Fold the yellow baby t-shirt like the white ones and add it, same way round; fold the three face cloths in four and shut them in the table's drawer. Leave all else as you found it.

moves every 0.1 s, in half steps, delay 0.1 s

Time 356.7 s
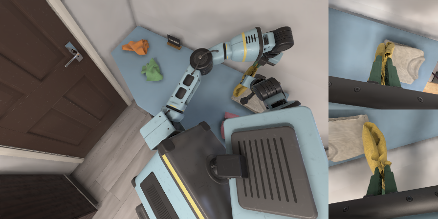C567 R589681359508576564411477539007e609660254 L604681382501598521584510446008e529646367

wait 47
L500502500
R500508500 L500508500
R502516500 L502516500
R502520500 L502520502
R500518500e504502498 L500520502
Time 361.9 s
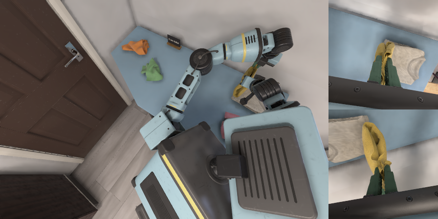C567 R589683359508576564411477539007e610661254 L604682382501598521584510446008e529647367

R500520502 L500520500
R502520500 L502520500
R510522495500500502500 L510522495
R517522488 L517522490502500504500
R524524482500498502500 L526522482
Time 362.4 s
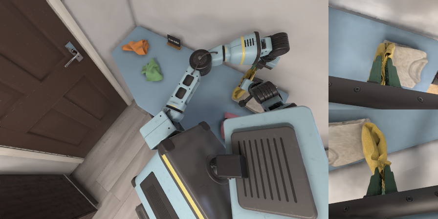C567 R590688359508576564411476539007e611663253 L605688382501598520584510446008e529649368

R532524477500498502500 L532524477502500504500e532504477
R536528475500498502500 L534528475502500504500e540502472
R536530475502498504500 L536528473505500506500
R538532473502498504500 L538532473505500506500
R540532472502498504500 L540534472505498506500
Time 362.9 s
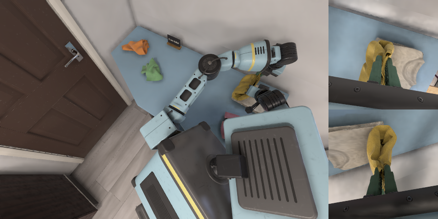C567 R598695353505576565411474537007e618669245 L613695376496597523583516447008e539651361

R536536475 L538536475504498504500
R534538477500498502500 L536536477504500504500
R532538479500498502500e519520466 L532540479502500504500
R530538481 L528538481502500504500
R519524486 L517524488
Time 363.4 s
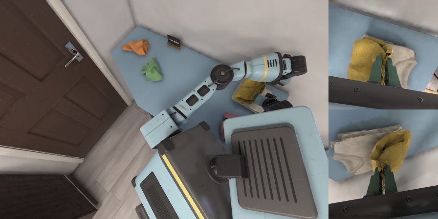C567 R608705347502575566411472535007e625677236 L623705370492596526583521448008e551657351

L508508495
hold
R500498502500500500500
R502500500 L500500500
R500500500
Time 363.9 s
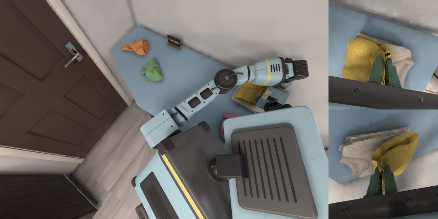C567 R610708345502575566411472535007e626678234 L625708368491596527583522449008e554659347

R500502498 L502500500
R507508493 L509508493
R517516488502498502500 L517518486
R521520486 L519522486
R519522486 L517520488
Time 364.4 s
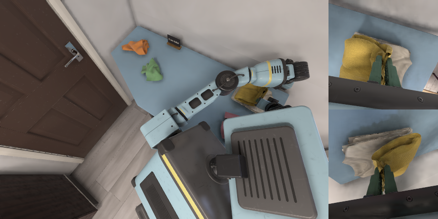C567 R612710344501574567411471534007e627680232 L627710367491596527583522448008e556661345

R513522489500498502500 L513520491
R511520491 L511520491
R509520493 L509520493
R508520495502500502500 L509520493
R504512498 L504514498
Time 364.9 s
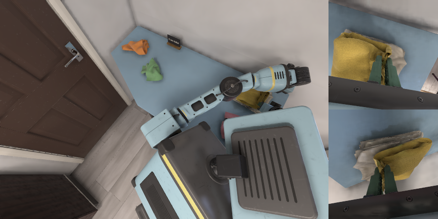C567 R616715341500574567411470533007e628684228 L631715364491596527583522449008e559664340

R502504498 L502504500
hold
hold
hold
hold
R500500500498500498510 L500500500498500498504
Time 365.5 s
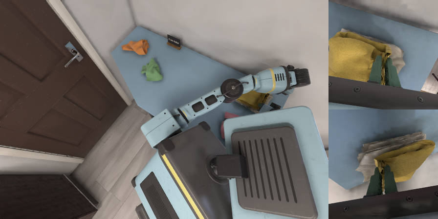C567 R616717340499573568411469532007e629685227 L632717364491596527583522448008e560666338

R502498500496502496512 L502498500498500498510
R502496500495504494500 L502496500498500496500
R502496498497506494509 L502498498498502496509
R502498498497506494500 L502498498498502496500
R504500498495506494500 L506500495498500496500
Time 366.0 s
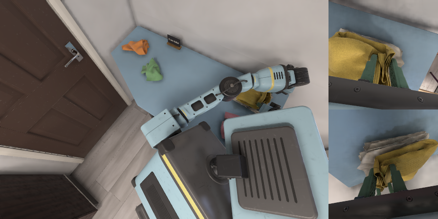C567 R617716340504575566411473536028e628684228 L632716363494597525583519447027e559665341

R508502495495506494500 L510500495495500492500
R511502493493508493500 L511502491493502491500
R517502488493510489500 L515504489493502491500
R521502486493510489500e502480500 L521504486493502491500
R525504484493510491500 L523504484493502491500
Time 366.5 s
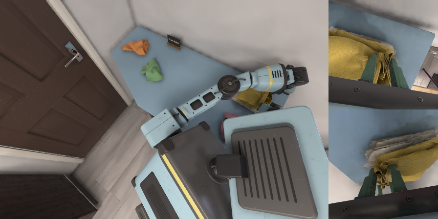C567 R620717338515578561412483544028e628681230 L635717361501598520584510446027e558665343

R523502484493508491500 L523502486493502489500
R519500484493508491500 L519502486493502489500
R517500486493508491500 L517500488493502491500
R515500489495508492500 L515498489493502491500
R511496491495506494500 L513496491493502491500
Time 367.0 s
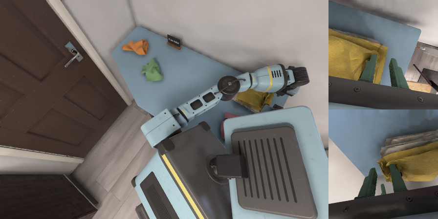C567 R625717334526580555414493551028e629678229 L640717357511598514583499444027e558666342

R505488493496504496500 L506488495
R498478498 L500478496
R492462499496500502500 L494464497e489472507
R488450499 L488450499
R484436501 L482436504
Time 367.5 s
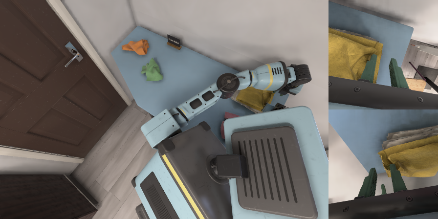C567 R625711333528581551416496553028e628674230 L641711356514598512582495444027e557663344

R482434504498500502500e491460515 L480434504
R488456503e493470511 L488458501500502500500
R494486501498500500500e496486504 L496486500
hold
hold
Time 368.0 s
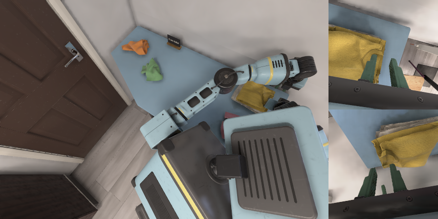C567 R622700333528582550416496554028e627667232 L638700356514598511582495443027e554656346

hold
hold
R499488486494496499500 L486488499496492500500
R497478470486494497500 L474478498492484503500
R497472464484494497500 L466474499492480503500
R495478464484494497503 L466478497490480503503
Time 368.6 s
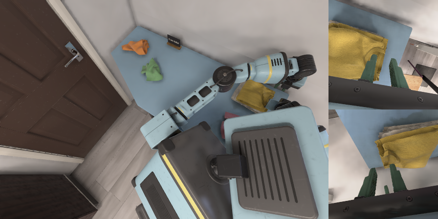C567 R622698330528584547414499552028e627665231 L635698356513599509585494448027e552655349

R495484466484492497500 L465482495490480503500
R495490468484490497500 L463488493490480503500
R495496468486484499500 L463496493492476501500
R493498468488476501500 L461498493492470501500
R491500471490472501500 L461500491492468501500
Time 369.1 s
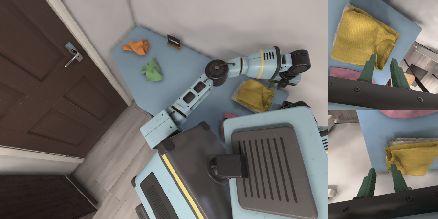C567 R621694321526589537410508543031e628660228 L625694355510599504594492467030e544653357

R491502471490472501500 L459500492494470501500
R491502471490470503500 L459502490494470503500e466490525
R494502472492470503500 L457500488494468503500e464494525
R494502472492470503500 L457500488494468501500e462500527
R491500471490472501500e506496479 L457500488492470501500e466500525
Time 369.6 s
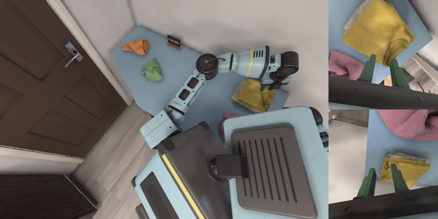C567 R619694313514593535402509516031e631662222 L614694352508600501600492496030e535653365

R491502471490472501500e504496482 L455500486492470501500e464496523
R491502471490470501500 L452500484494468501500
R491502471490470503500 L452502482494468501500
R492502473490470503500 L452502482492470501500
R494502472492472503500 L452502480492470501500
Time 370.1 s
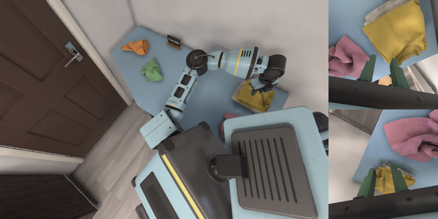C567 R616695305504595529401508488031e632662217 L602694348509600498596492526030e525652372

R494502472492472501500 L450502480494470501500
R492502473490470501500 L448502479494468501500
R492502473490470501500 L448504479494468503500e459498516
R492502473492472501500 L446504477492470503500e459496514
R494504472490472503500 L446504475492470501500e457498514
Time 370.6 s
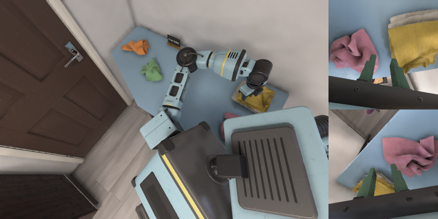C567 R614695298496598521408505460031e633663214 L588695343510599495585494553030e514653377

R492504473490470503500 L444504475494468501500e457496512
R492504475490470501500 L443504473494468501500
R492504473492470501500 L441506471492470501500
R494504476492474501500 L443506473494472501500
R497502484494484501500 L464504483496482502500
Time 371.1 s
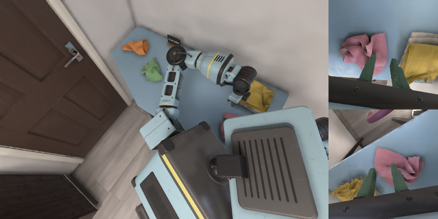C567 R612696290490599512423500437031e634664212 L573696335511599493566498575030e502653380

hold
hold
hold
R499520506498508498500 L504518500500496502500
R499538512496518496497e499506508 L506538501502492504500
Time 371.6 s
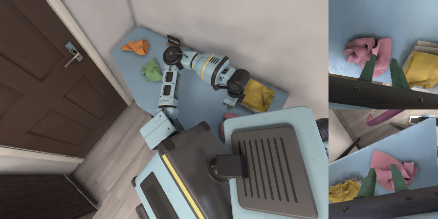C567 R612696288489599508427498431031e634664212 L568697333511599492559500580030e499653381

R499548514496522496500 L508546501503492506500
R499544514496522496500 L508546501505492506500
R497546512496520496500 L508546499504492504500
R499544512496520496500 L506544499502490504497e518508496
R499546512496522496500 L506544501503490506497
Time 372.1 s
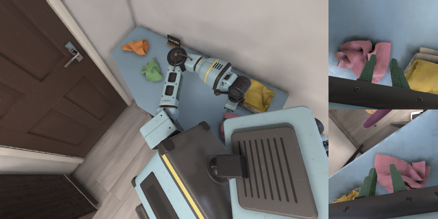C567 R611708292494600506416498446028e633668215 L570708333507600496553500585030e504657381

R499544514496522496500 L508544501503492506500
R499546514496522496500 L508546501502492504500
R499544512496520496500 L508544501504490504500
R499544512495520494500e494510519 L508544499505490506500
R499542512496520496500 L506542499503492506500
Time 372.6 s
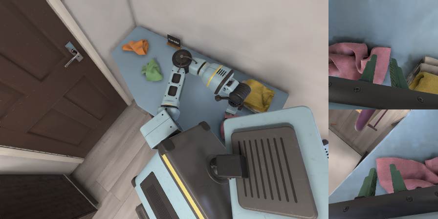C567 R611720295498600502407499464028e632673220 L572720334503600499546500589027e509660380

R499526508498512498500 L504526500
hold
L500500500
hold
R502502500
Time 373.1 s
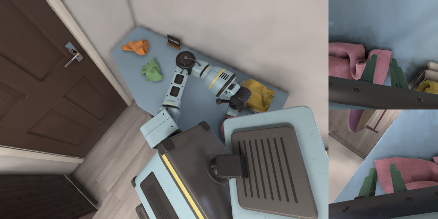C567 R611726297500600500404500472028e631674223 L573726333500600500542500591027e512662379

R500510500 L500510500
R500520500 L502520500
R498524502 L504524500
R498524502 L504522502
L502514500
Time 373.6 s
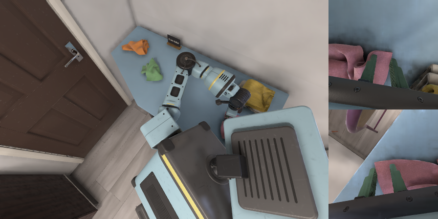C567 R611729297500600500404500472028e631676223 L573729333500600500542500591027e513664379

R500504500
hold
hold
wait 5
R500502500
R500504500 L500504500
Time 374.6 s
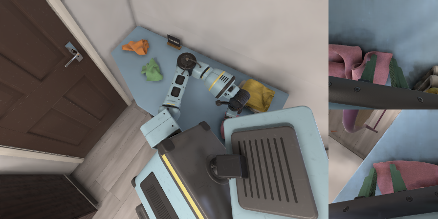C567 R611731297500600500404500472028e631677223 L574731333500600500542500591027e513665379

R500506500 L500506500
R500506500 L500506500
R500508500 L500506500
R500508500 L500506500
L500506500
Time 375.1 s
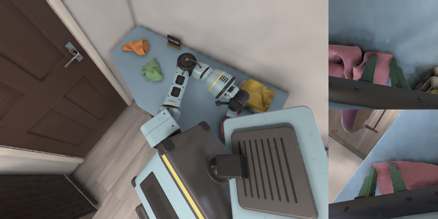C567 R611732297500600500404500472028e631678223 L574732333500600500542500591027e513666379

hold
hold
R500506500500502500496 L500504500500500500496
hold
R498506498498500500496 L500504498500500500496
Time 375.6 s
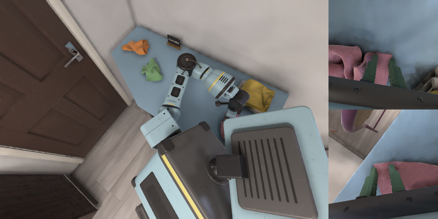C567 R611732297500600501404500473024e631678223 L574733333500600500542500591023e513666379

R496506498 L500506496
R496508498500500500496 L498506496500500500496
R496506498 L498506496
R496506498500500500496 L498506496500500502496
R494506499
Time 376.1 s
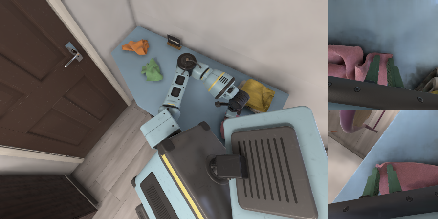C567 R610732297500600501404500473014e631678223 L573733332501600500542500591013e513666379

R494508499498500500496 L498506496500500500497
L498506496
R496506498500500500497 L498506496500500500497
R496506496 L498506496
R496508496 L498506496500500502497
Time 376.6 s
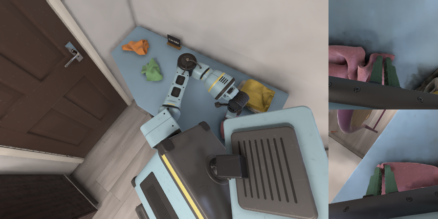C567 R609732297501600501404501473008e631678223 L573733332501600500542500591006e513666379

R494508499 L498506496
R494506499498498502497 L498506496
hold
hold
hold
L500496500498500500507
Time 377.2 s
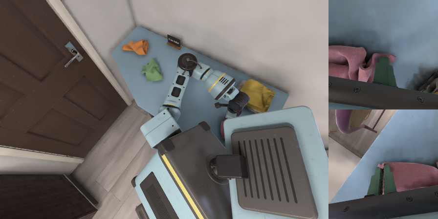C567 R608732297500600500404500472005e631678223 L573733331500600501542500591000e514666379

L500492500498502500514
L500494502496502500500
L503494506494500503511
L505494510494500503500
L507496513494500503509
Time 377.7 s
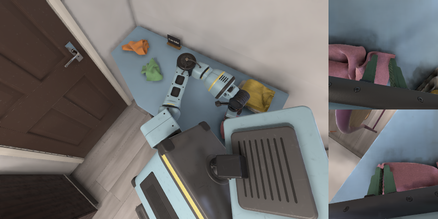C567 R608732297500600500404500472005e631678223 L573731332499600497542503590024e513666379

L505498512494500503500
L505498508496500502500
L502500504498500502500
L502504502
L500508500
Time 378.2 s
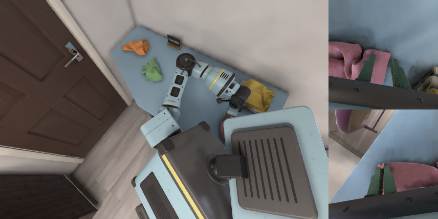C567 R608732297500600500404500472005e631678223 L574730334497600493542507590033e512666380

L500510500
L500508500
hold
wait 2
L500502500
L500504500
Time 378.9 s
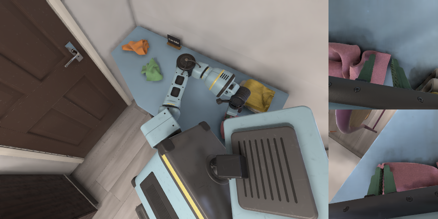C567 R608732297500600500404500472005e631678223 L574732334497600494542507590033e512667380

L500508500
L502508500
L500508500
L500510500
hold
hold
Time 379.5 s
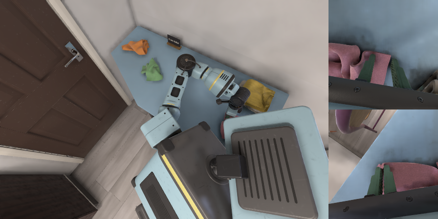C567 R608732297500600500404500472005e631678223 L574733334497600494542507590033e512668380

L500508500500500500496
L500508498
L498508496500500500496
L498508496500500500496
L498508496500500500496
L498508496500500500496
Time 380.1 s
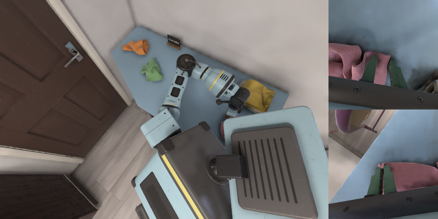C567 R608732297500600500404500472005e631678223 L574733333497600493542507590025e512668380

L498508496500500500496
L498508496500500502496
L498508496500500502496
L498508496500500500496
L498508496500500500496
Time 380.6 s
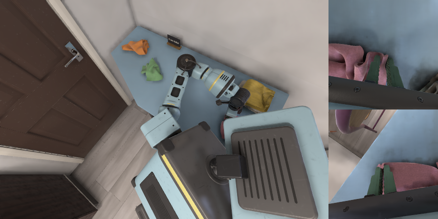C567 R608732297500600500404500472005e631678223 L573733332497600493542508590015e513668380

L498508496500500500497
L498508496500500500497
hold
L498508496500500500497
hold
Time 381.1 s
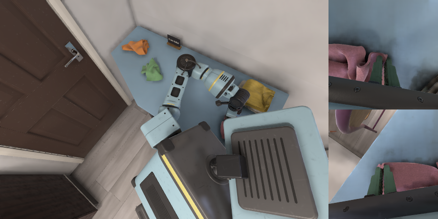C567 R608732297500600500404500472005e631678223 L573733331497600493542508590006e513668380

L498508496
hold
hold
L498508500500500502506
hold
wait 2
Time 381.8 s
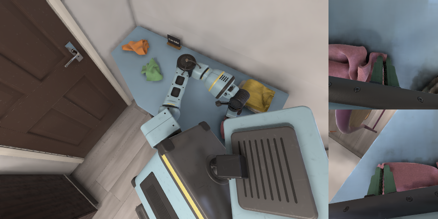C567 R608732297500600500404500472005e631678223 L573733331497600493542508590004e513668380

hold
R498490498500496502500 L496490496502504498500
R498474498500492502500 L493472495504508496500
R498460496500488502500 L496456496506508495500
R498452496502488502500 L496450498506508495500
R500448496502488504500 L496446498506508495500
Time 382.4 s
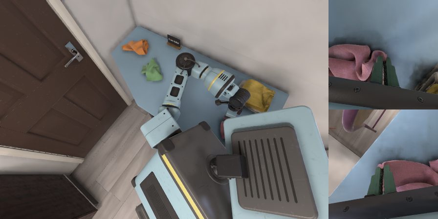C567 R608726296499600501406499466005e631676222 L572726330500600496547504588004e512665380

R499444494502488504500 L498442500504510496500
R497438492502484502500 L500438502499518494500e486470499
R497432490504478502500 L500432504497528494500e482468500
R497426488506474503500 L503426508498530496500
R499422486506474503500e502460482 L505422510498530496500
